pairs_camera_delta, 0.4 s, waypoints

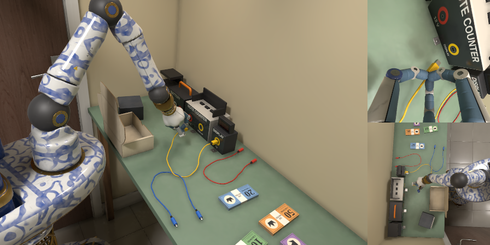R -6 33 1248, 33 54 77, 90 6 -43, 1, tips 0 -9 132, 5 3 130, -8 6 132. Base. Camera 745, 6 -85 -52

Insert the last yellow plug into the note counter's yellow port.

position x=+17 y=+0 z=+25 rotation rx=+6.9 ry=+12.2 rz=-0.5 grip=-1 thumb thumb_x=+0 thumb_y=+14 thumb_z=-10 index index_x=-13 index_y=-8 index_z=-12 middle middle_x=+17 middle_y=-11 middle_z=-15
